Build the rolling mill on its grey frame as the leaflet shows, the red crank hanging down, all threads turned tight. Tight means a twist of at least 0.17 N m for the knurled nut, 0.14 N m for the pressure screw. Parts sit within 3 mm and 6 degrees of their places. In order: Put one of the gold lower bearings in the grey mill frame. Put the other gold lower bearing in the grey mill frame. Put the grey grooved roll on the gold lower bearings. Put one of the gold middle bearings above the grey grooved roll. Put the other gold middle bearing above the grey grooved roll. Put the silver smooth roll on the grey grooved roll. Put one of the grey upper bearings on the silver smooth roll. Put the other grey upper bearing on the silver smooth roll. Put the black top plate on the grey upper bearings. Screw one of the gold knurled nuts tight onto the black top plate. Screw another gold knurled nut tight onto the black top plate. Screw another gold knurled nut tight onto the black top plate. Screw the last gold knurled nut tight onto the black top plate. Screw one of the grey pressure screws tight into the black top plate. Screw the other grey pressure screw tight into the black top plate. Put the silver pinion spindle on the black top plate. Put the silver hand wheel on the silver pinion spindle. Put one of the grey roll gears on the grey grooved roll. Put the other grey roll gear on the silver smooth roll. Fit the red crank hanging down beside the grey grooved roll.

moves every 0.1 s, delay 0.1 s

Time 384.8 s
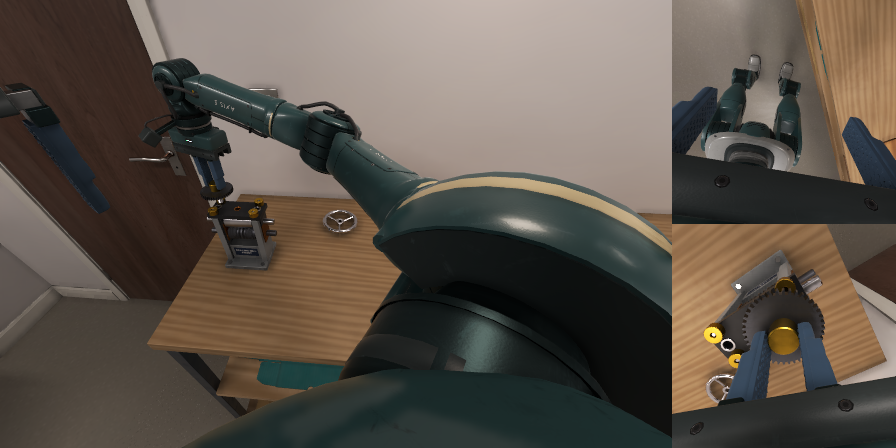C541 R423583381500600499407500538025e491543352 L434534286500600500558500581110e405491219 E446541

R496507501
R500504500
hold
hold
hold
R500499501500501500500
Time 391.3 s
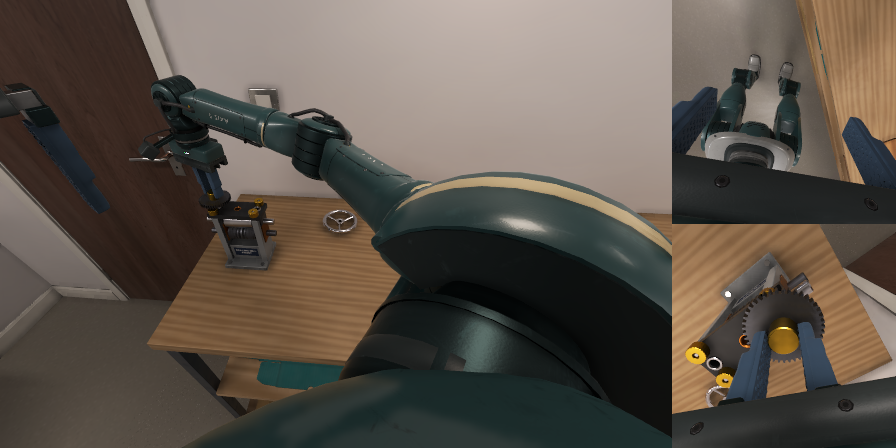C541 R422589382501600501411500546026e490545352 L434534286500600500558500581110e405491219 E446541

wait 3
R501501501
R501500501
R501497500
R501493500
R501490499500499500500
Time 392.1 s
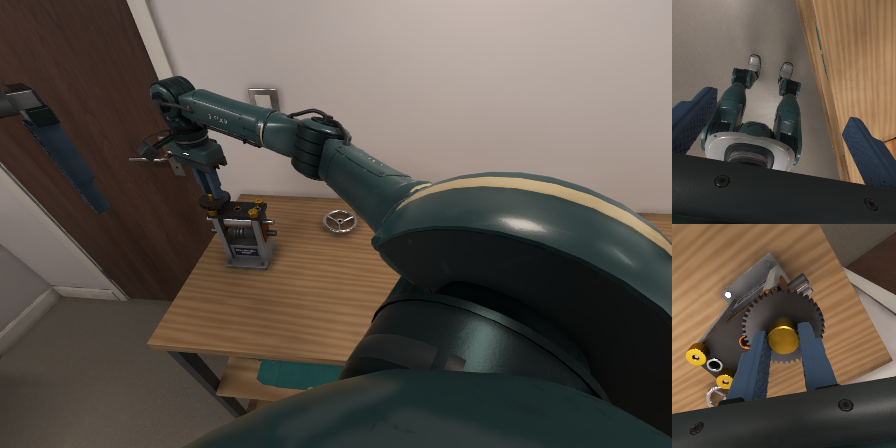C541 R422589382501600501411500546025e490545351 L434534286500600500558500581110e405491219 E446541

R500487499
R500485499
R500487498
hold
hold
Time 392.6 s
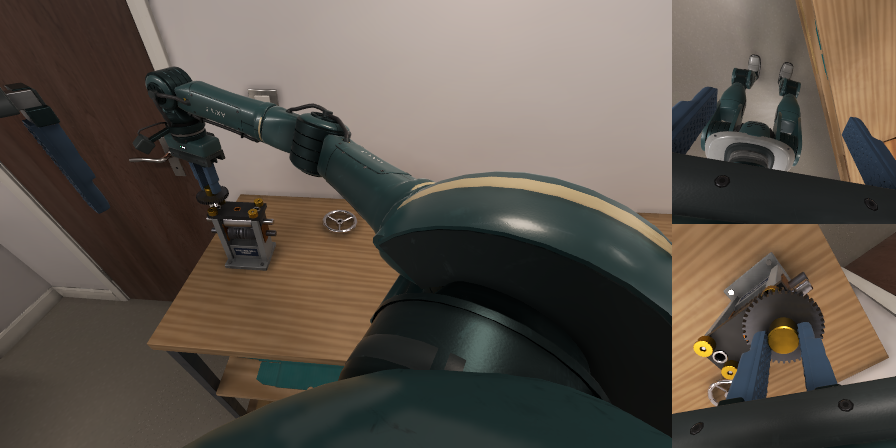C541 R422585382501600502411500545025e489543352 L434534286500600500558500581110e405491219 E446541

R500499500
hold
hold
hold
R500500501
R500502501
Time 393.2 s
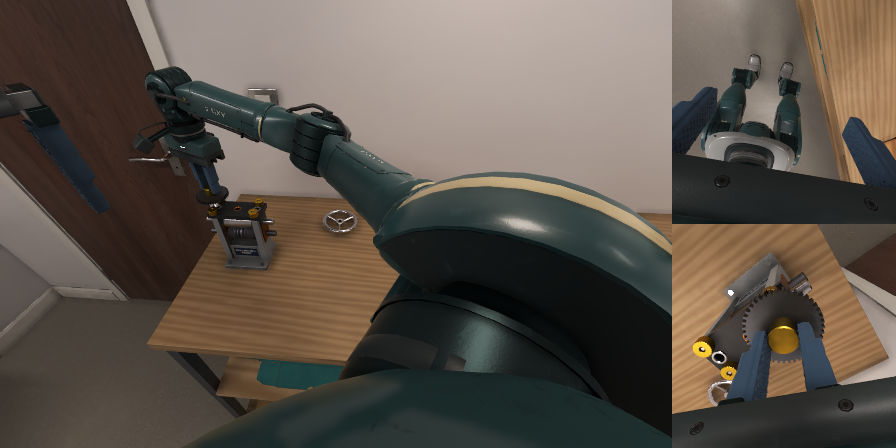C541 R422585382501600501411500545025e489543351 L434534286500600500558500581110e405491219 E446541

R500505501
R500507501499499500500
R500507500
R500507500500500500500
R500504500
